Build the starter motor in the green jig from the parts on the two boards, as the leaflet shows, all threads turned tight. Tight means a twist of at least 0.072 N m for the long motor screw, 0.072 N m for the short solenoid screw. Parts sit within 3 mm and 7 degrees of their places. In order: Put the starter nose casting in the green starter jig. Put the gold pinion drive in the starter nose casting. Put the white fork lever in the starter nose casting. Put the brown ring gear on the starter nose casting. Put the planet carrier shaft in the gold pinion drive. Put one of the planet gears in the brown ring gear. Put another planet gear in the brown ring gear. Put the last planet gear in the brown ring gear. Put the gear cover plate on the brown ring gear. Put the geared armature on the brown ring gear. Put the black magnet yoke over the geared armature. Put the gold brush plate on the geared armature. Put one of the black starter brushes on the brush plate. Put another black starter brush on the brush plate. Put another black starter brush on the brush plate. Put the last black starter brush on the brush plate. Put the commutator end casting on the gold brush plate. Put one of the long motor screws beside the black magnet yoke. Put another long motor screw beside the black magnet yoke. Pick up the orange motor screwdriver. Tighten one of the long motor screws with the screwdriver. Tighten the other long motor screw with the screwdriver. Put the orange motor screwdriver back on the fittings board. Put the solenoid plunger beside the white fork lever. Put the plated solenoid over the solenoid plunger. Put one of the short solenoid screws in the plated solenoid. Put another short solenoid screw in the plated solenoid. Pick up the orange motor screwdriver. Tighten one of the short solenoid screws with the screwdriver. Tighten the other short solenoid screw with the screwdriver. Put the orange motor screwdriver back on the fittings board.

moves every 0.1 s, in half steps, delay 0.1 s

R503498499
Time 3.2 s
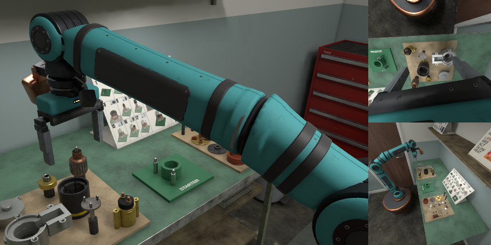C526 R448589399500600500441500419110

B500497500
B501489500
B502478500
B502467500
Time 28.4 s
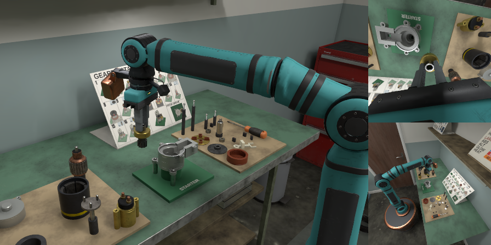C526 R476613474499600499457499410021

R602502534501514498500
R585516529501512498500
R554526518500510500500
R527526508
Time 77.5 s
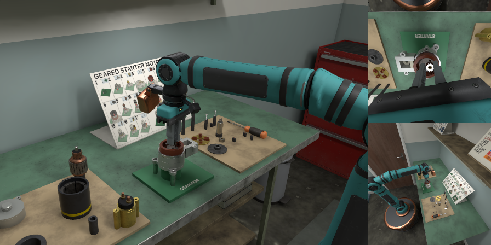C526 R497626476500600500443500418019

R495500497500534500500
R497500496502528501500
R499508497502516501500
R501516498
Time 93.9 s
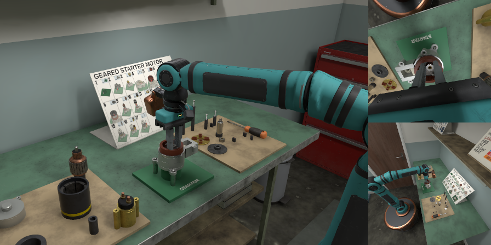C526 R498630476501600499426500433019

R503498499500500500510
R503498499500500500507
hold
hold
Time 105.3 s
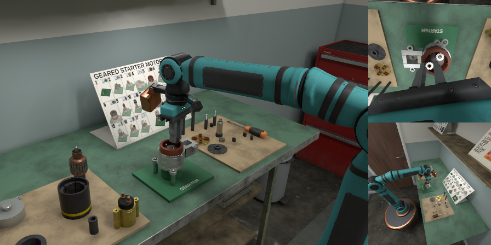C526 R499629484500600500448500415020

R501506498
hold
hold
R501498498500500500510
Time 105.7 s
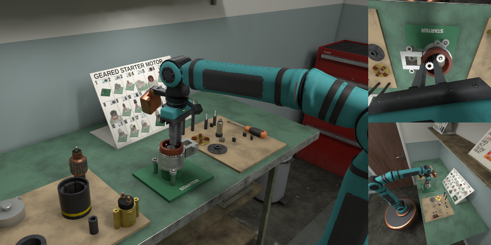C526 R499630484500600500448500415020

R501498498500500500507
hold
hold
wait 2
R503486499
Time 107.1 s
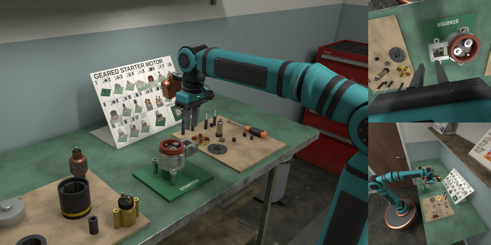C526 R513625503499600499430499428027

R578500603503524499500
R578500603503520499500
R580502604503518499500
R579510601501518498500
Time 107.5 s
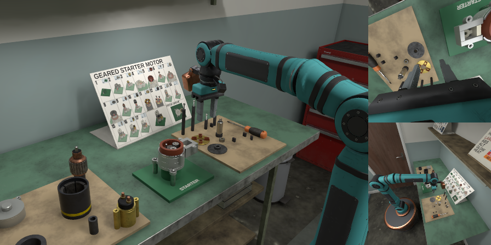C526 R527625522499600499420498440050

R574522598501520498500
R565552584501520498500
R554578568501522498500
R537598545501520498500
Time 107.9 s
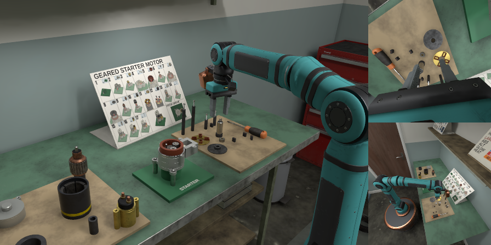C526 R540631540499600499413498451050

R520600525501518498500
R509578509503512499500
R503550499503508499500
R501524498
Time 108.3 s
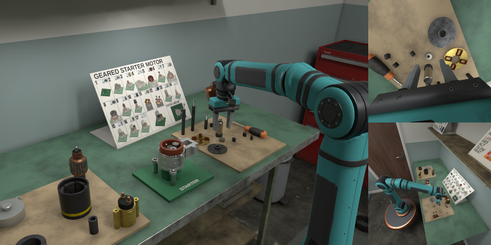C526 R543648545499600499408499460050

hold
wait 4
R500496496
hold
hold
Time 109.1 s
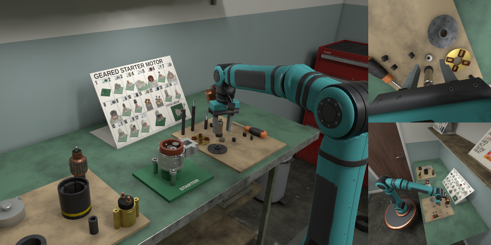C526 R543651545499600500408499461050

R499498497
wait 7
R502504497500500500483
R502514497
R502526497501500498500
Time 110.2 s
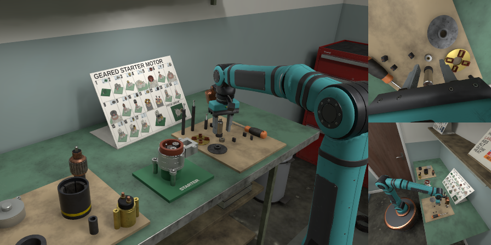C526 R543651545499600499408499461039

R504532497
R502530497
R502522497
hold
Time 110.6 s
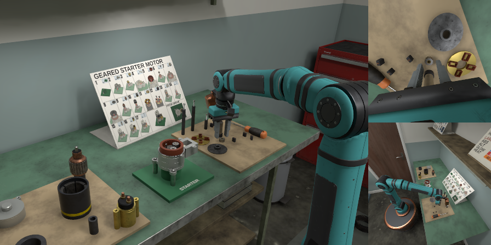C526 R544657545500600500408500461033

R501502498
hold
R501498498502500501477
hold
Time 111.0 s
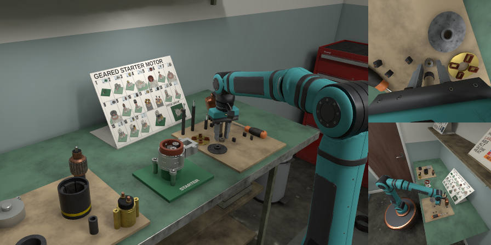C526 R544658545500600500408500461033

hold
R499498497
hold
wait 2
R501486498
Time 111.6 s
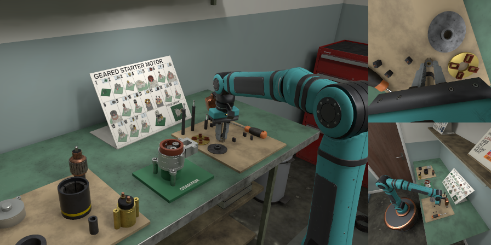C526 R544658545500600500408500461019

R499470497500498500500
R498440495500494500500
R496416491500490500500
R487394482500486500500
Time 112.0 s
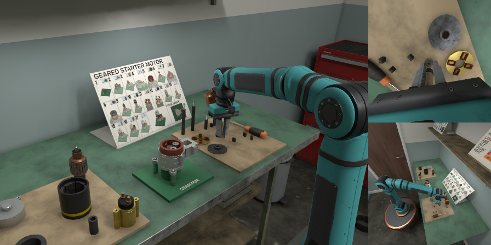C526 R544652545500600500409500459019

R477388471500482500500
R462396454500480500500
R447414439500482500500
R433442422500482500500
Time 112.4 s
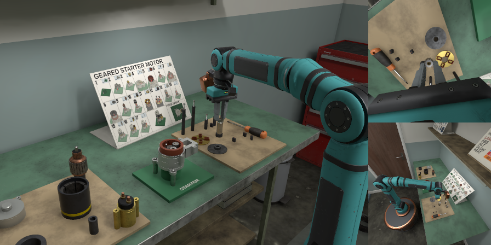C526 R538632539500600501414500449019

R425462413500484500500
R422480406497484501500
R420486405497486501500
R420490405499484502500
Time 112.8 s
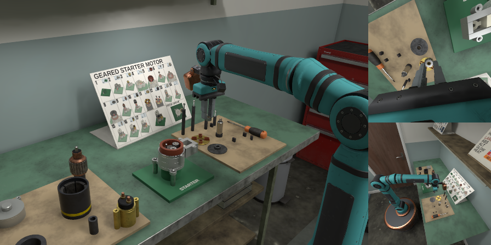C526 R524626523501600501420501440019

R418490404499480502500
R418490404499478502500
R420490405499476502500
R420492405499476502500
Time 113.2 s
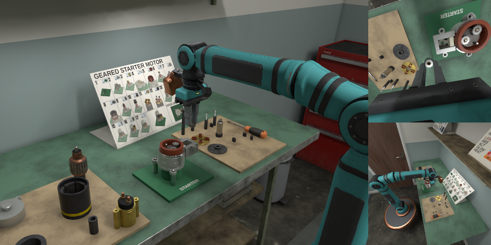C526 R509624505501600501428501430019

R421492408499474502500
R425496413497474501500
R432502424497476501500
R453512444499482502500
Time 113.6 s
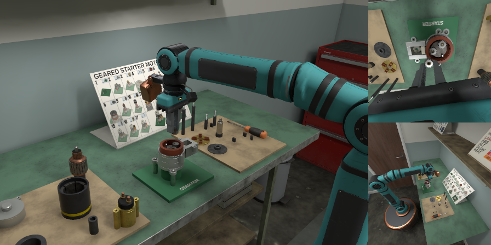C526 R495623489500600501441501419019

R473518467499488502500
R492514486
R497508496
R500502500500500500500
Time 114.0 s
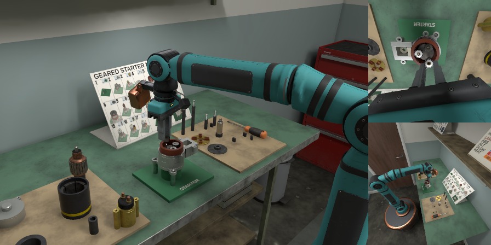C526 R490626483500600500447500415019

hold
hold
R503496499
hold
R504496500
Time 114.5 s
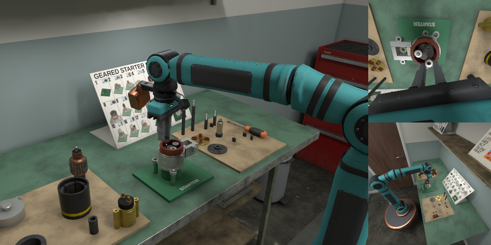C526 R490626483500600500447500415019

hold
hold
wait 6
R502502501
R502508501
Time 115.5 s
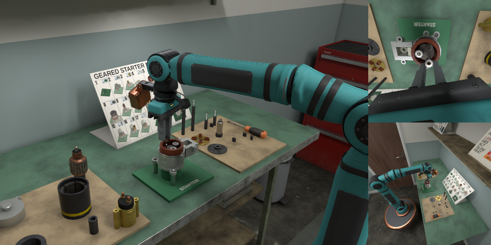C526 R490626483500600500447500415019

R502514501
R500514500
R501514498
R501512498
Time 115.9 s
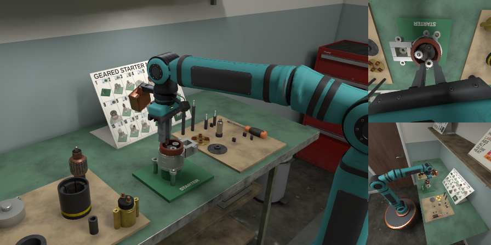C526 R490628484500600500447500415019

R503508499
hold
hold
hold
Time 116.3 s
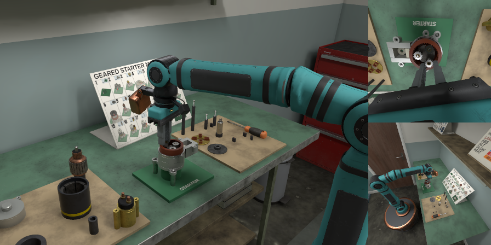C526 R490630483500600500447500415019

R503498499500500500510
R503498499500500500507
hold
hold
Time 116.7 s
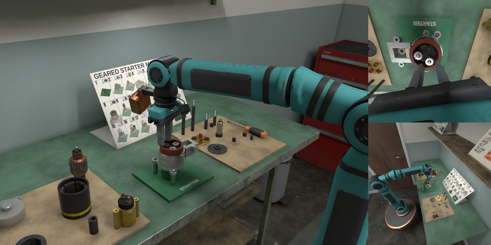C526 R490630484500600500447500415026

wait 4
R501498498
hold
hold
R501486498500502500500
R503472502500504500500
R517460514500510500500
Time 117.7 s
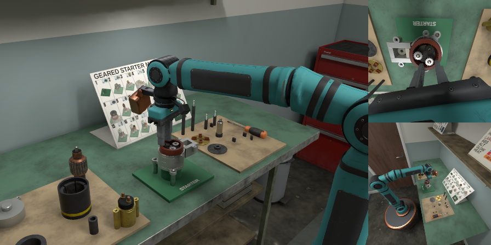C526 R490630483500600500447500415026

R536458529500514500500
R561474550500520500500
R581494568500526500500
R593512579500526500500
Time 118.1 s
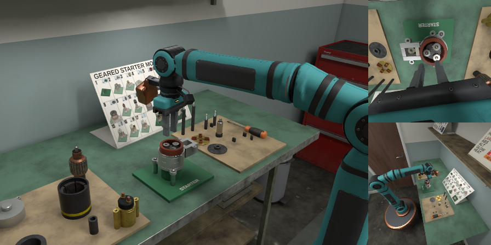C526 R496623488500600500440500420026

R596518583500526500524
R598520584503522499500
R598520584503522499500
R599522582501520498500
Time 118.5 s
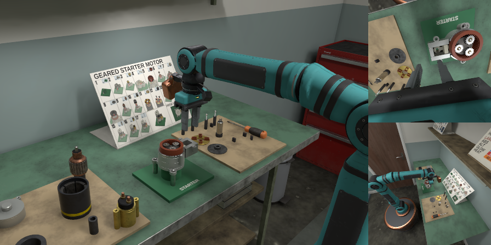C526 R513626504499600499427499431049

R595528580501520498500
R588546576501520498500
R578564566503520499500
R558584548503520499500
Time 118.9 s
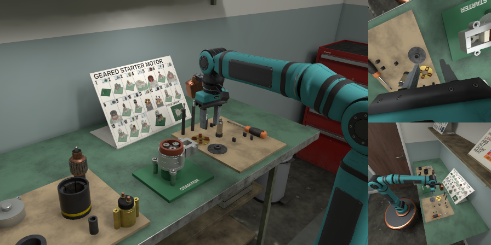C526 R530632519499600499419499442050

R536590529501520498500
R518576512501514498500
R508552502501508498500
R504524497503504499500
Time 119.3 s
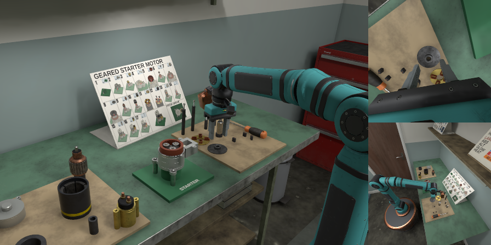C526 R538648526499600499412499452050

R501508498
hold
hold
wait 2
R499498497
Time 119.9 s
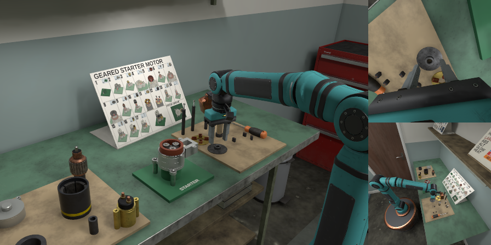C526 R538651526500600500411500454050

hold
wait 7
R502504497500500500493
R502512497
R502524497
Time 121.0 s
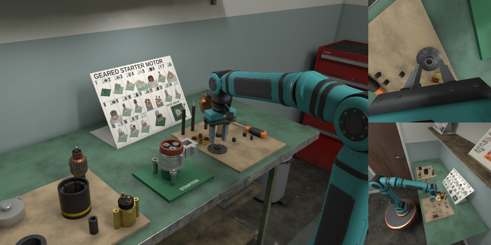C526 R538652526500600500411500454043

R501530498
R501526498
R501518498
hold
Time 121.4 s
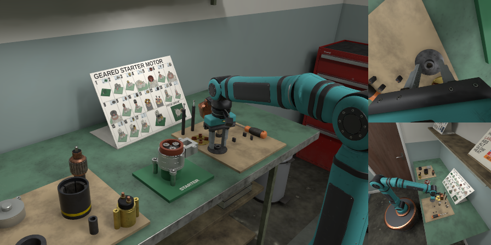C526 R538657526500600500411500454043

R501502498
hold
R501498498500500500470
hold
hold
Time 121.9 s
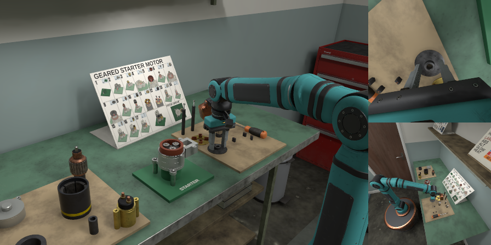C526 R538658526500600500411500454037

hold
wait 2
R501486498500498500500
R499468497
R497436494500492500500
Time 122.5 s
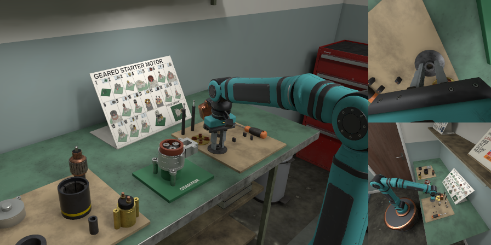C526 R538658526500600500411500453025

R492408489500488500500
R480390475500482500500
R465390460500480500500
R446408440500478500500
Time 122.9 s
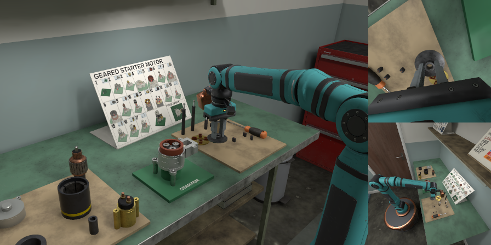C526 R537643524500600500415500447025

R432428426500480500500
R419448414500482500500
R415458410500482500500
R414464407499480502500
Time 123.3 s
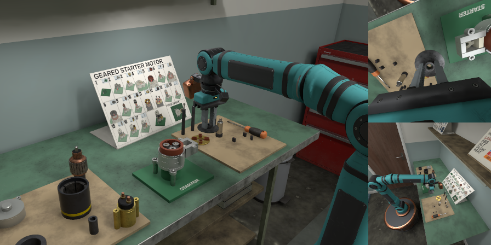C526 R525629512501600501423501437025

R414466407499476502500
R414466407497474501500
R416470408497474501500
R425486417497474501500
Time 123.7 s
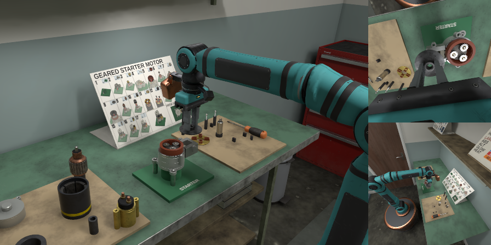C526 R509622495501600501433501426025

R437502428499474502500
R459518454499480502500
R479526477499488502500
R493520492
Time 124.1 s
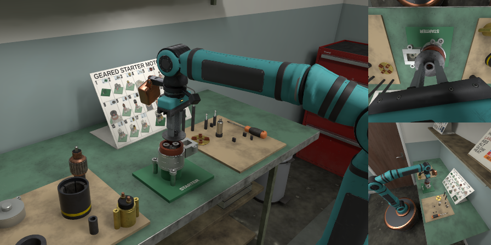C526 R497622482501600500446501416025

hold
R501500498
hold
hold
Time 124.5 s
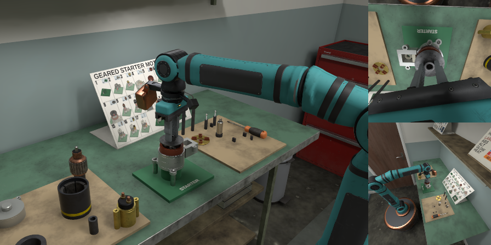C526 R496625481500600500447500415025

hold
hold
R503498499
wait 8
R502502501500498500500
R502508501
R502512501
R501514498
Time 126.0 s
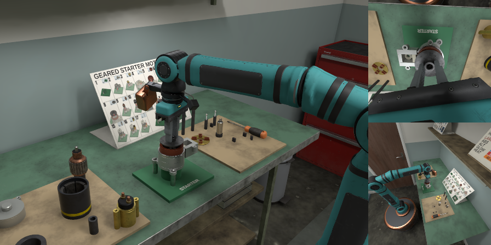C526 R496626481500600500448500414025

R501514498
R501512498
hold
R503498499
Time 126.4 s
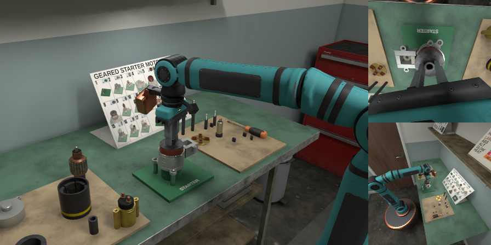C526 R496629481500600500448500414025

hold
hold
R501500498500500500513
hold
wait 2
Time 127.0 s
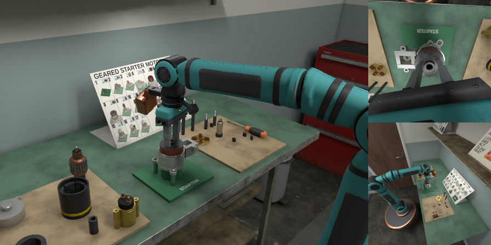C526 R496629481500600500448500414038

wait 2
R503486499
R500474500
R489464496500498500500
R470466492500496500500
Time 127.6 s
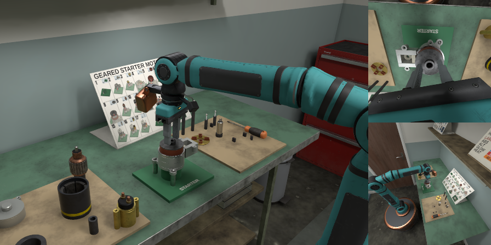C526 R495626481500600500448500414038

R440474485500492500500
R413486479500488500500
R395494474500486500500
R387498472500486500500
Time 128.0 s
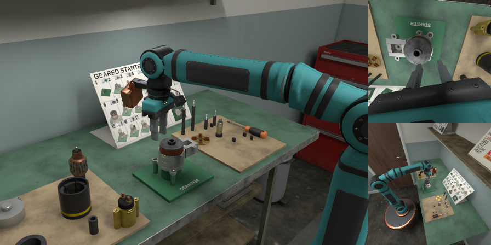C526 R483622478501600500453500412038

R386500471499488502500
R384500470499488502512
R383500472499490502500
R385500473499492502500
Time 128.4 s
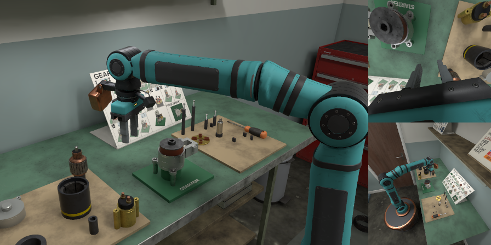C526 R461622473501600500461500408049

R385502473499494502500
R387500472501494503500
R393500475501494503500
R405500482500494500500
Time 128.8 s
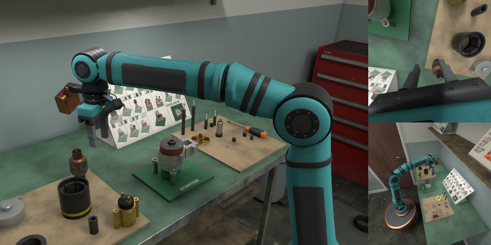C526 R439623468500600500465500406050

R426500493
R448500508
R469496515
R482496520
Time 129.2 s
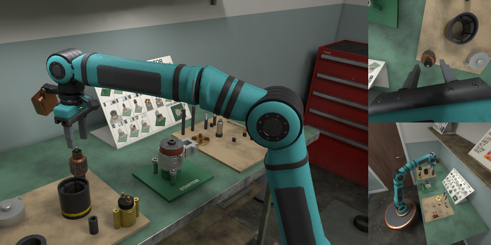C526 R426623467501600500467501406050

R492496514
hold
R502498501
hold
hold
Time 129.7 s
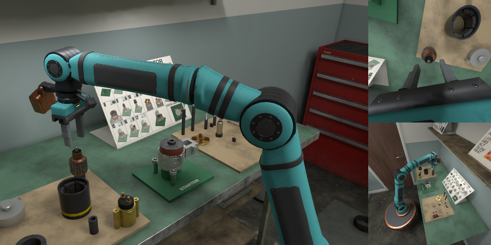C526 R424623469501600500467500406050

hold
hold
R505496503
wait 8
R503506499499500502497
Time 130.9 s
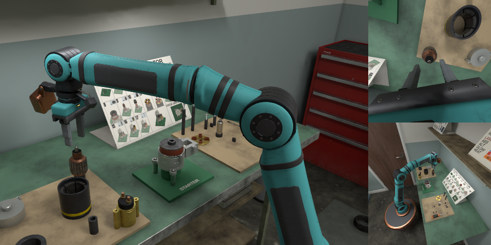C526 R424623470501600500467500406050

R502516501
R502532501
R501542503
R502548501
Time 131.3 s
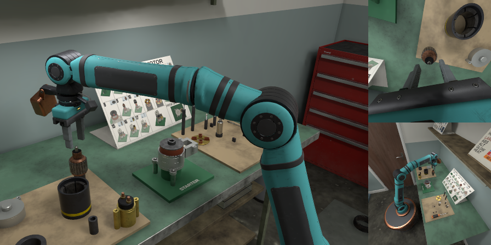C526 R424626470500600500467500406047

R502546501
R504534500
R504522500
R504510500
